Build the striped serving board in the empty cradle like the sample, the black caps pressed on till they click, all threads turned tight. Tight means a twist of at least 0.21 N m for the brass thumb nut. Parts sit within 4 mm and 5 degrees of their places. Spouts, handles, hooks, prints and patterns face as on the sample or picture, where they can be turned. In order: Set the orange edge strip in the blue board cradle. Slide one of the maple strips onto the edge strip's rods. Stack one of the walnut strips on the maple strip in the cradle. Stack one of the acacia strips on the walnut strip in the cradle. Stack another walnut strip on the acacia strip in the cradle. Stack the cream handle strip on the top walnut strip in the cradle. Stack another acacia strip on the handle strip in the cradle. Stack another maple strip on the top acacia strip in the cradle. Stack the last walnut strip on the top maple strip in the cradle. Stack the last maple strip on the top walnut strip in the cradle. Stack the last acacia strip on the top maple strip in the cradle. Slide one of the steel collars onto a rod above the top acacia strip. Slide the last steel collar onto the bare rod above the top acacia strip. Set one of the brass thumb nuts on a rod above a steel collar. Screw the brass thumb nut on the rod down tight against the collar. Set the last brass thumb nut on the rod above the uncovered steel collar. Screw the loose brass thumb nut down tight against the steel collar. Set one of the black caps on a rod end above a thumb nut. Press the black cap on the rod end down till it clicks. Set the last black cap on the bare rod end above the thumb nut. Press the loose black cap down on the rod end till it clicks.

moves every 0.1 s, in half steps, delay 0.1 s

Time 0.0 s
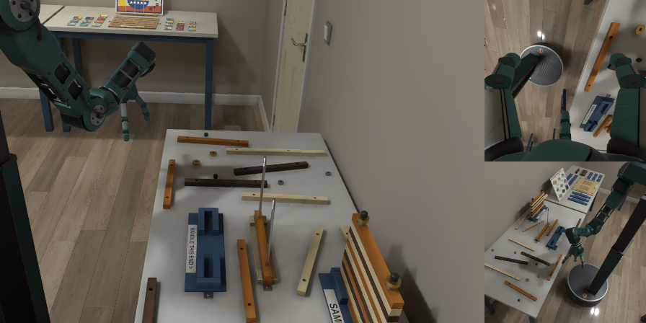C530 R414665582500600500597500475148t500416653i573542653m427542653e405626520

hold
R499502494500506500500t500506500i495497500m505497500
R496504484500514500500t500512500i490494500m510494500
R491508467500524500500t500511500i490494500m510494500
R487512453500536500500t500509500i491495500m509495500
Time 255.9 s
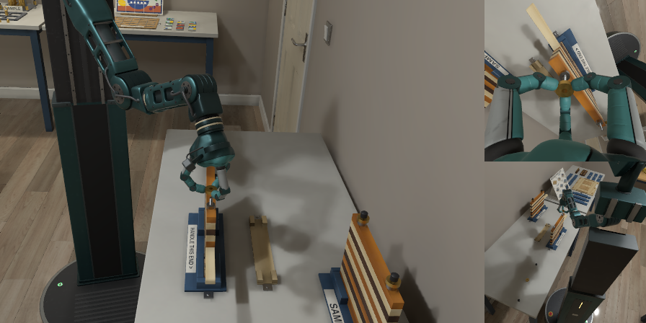C530 R488654476500600500448500586022t500479635i516509635m484509636e433616534

R500512500i496494497m504495497
R500510500i496494496m504495497
R500510500i496494496m504495497
R500510500i496494496m504495497
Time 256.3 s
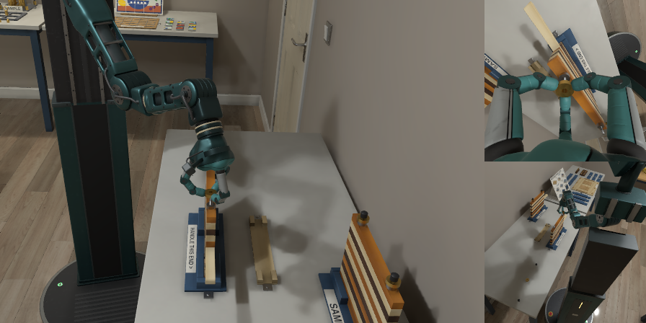C530 R488656476500600500448500586022t500479635i516509635m484509636e432616534

R498510500i496494497m504495497
R500510500i496494497m504495497
R500514500t500504498i496494497m504495497
R500518500500500500500i496494497m503495498
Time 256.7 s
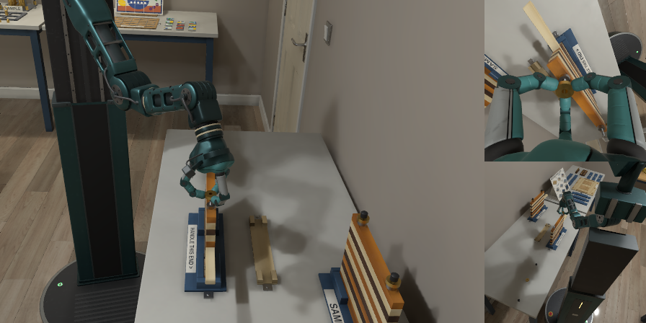C530 R488658476500600500448500586022t500480635i516509635m484509635e432617534

R502502498t500504499i496494497m503496499
R500500500i496494497m503496500
Ri496494497m503496499
Rt500504498i496494497m503495498
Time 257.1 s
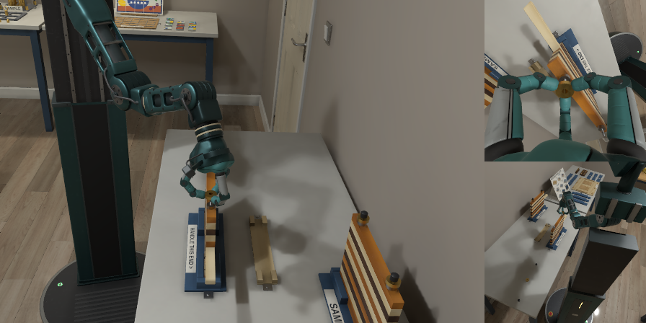C530 R488657476500600500448500586022t500480635i516509635m484509635e432617534

Ri496494497m503495498
Ri496494497m503495498
Ri496494497m503495498
R500494500i496494497m503495498
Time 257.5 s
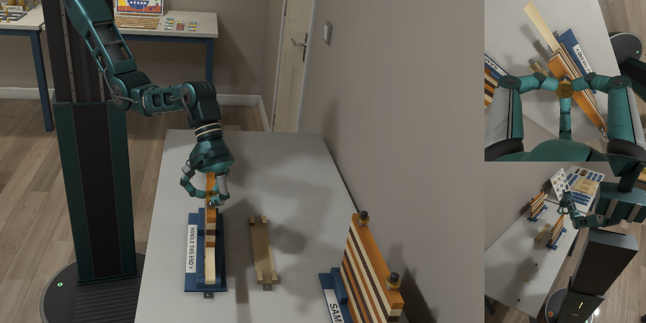C530 R488657476500600500448501586022t500480635i516509635m484509635e432617534

R498482502i496494497m503495498
R498476500i496494497m504495498
R498476500i496494497m504495498
R498482500i496494497m504495497
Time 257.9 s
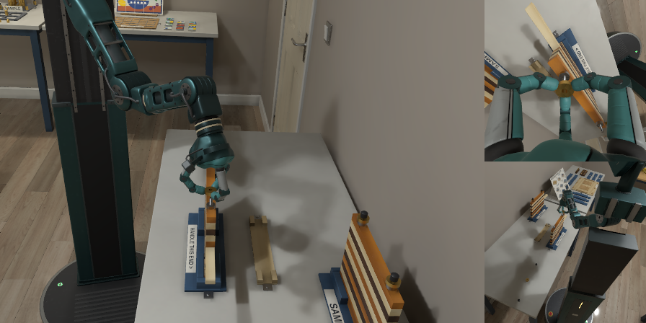C530 R488653476500600500448500586022t500480636i517510635m484509636e433616534

R500492500i496494497m504495497
Ri496494497m504495497
Ri496494497m504495497
Ri496494497m504495497
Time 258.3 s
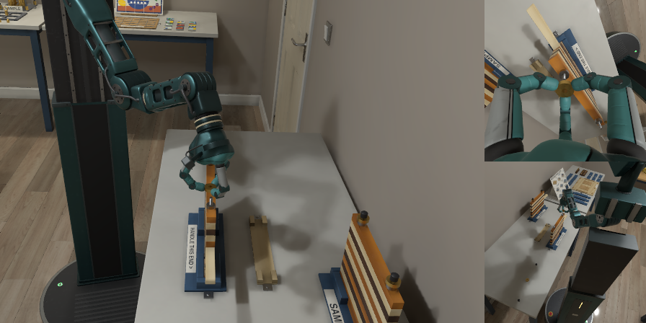C530 R488652476500600500448500586022t500480636i517510636m484509636e433616534

R500502500i496494497m504495497
R500506502i496494497m504495497
R502510502i496494497m504495497
R502512502500500502500i496494497m504495497
R502512500i496494497m504495497
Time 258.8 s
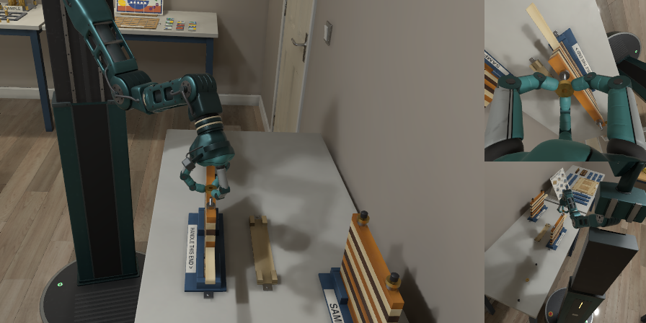C530 R488654476500600500448500586022t500480636i517510636m484509636e433616534

R502510500i496494497m504495497
R502510500i496494497m504495497
R500510500i496494497m504495497
R498510500i496494497m504495497
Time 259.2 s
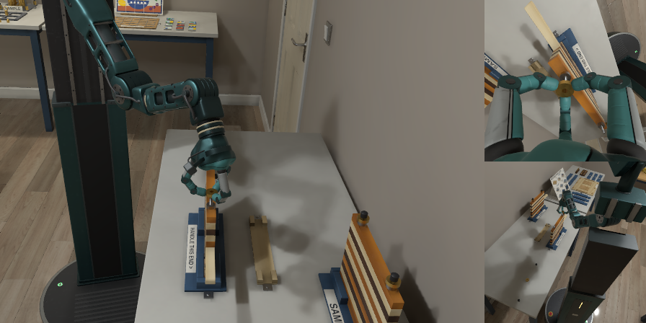C530 R488656476499600500448500586022t500480636i517510636m484509636e433616534

R498510500i496494496m504495496
R500512500i496494496m504495496
R500512500i496494497m504495497
R500510500i496494497m503495497
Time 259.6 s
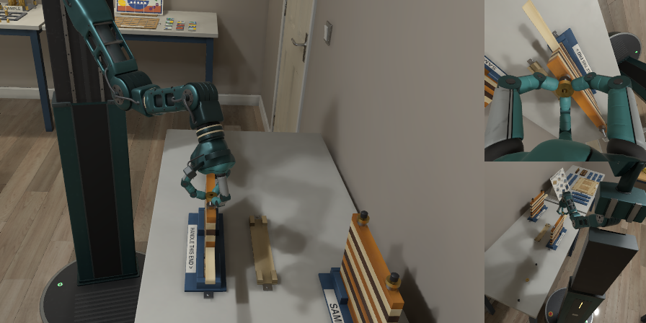C530 R488659476499600500448500586022t500480636i517510635m484509636e432617535

R500510500i496494497m503495497
R500510500i496494497m503495497
R500508500i496494497m503495497
Ri496494497m504495497
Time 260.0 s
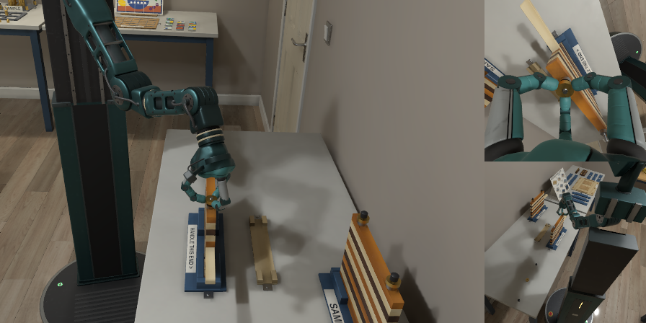C530 R488661476499600500448500586022t500480636i517510636m484509636e432617535

Ri496494496m504495497
R500502500i496494496m503495497
Ri496495497m503495497
Rt500502499i498497499m501498499
Rt500499500i500500501m500500501
Ri501501500m499500500
Rt500498500i502501500m499501500
Rt500498500i502501500m498501500
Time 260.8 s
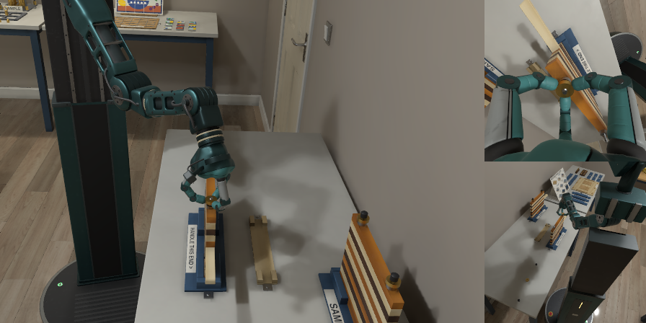C530 R488661476499600500448500586025t500478636i518510636m483510636e432617535

Rt500497500i503502500m497502500
hold
Ri502501500m497502500
Rt500499501
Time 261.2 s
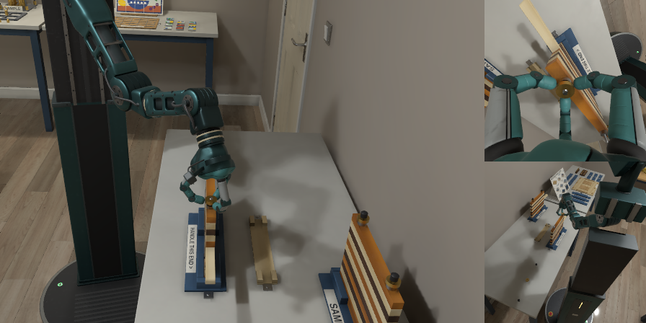C530 R488661476499600500448500586031t500475636i521512636m480512636e432617535

hold
R500500500506500503500
R500500500517498510500i501500501
R500498498524496514500
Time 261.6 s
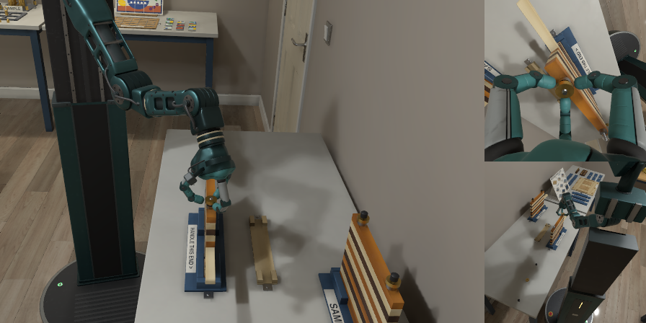C530 R488662476497600504448495585033t500475637i521512636m478512636e433616534

R500498498526494515500
R500498498522496514500
R500496500513498509500
R498498502506498503500
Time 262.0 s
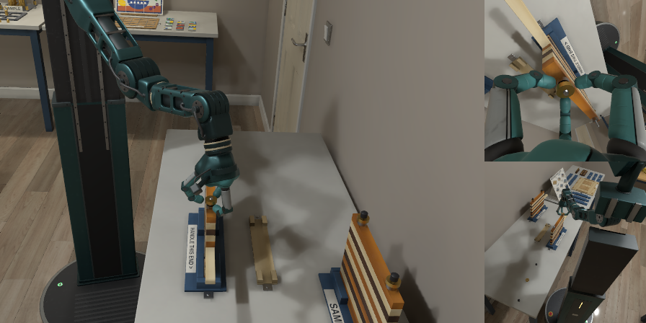C530 R488661476486597521447474581034t500475637i522512637m478512636e440603525

hold
hold
hold
Rt500502500i499499500
Rt500505500i496497500m504498501
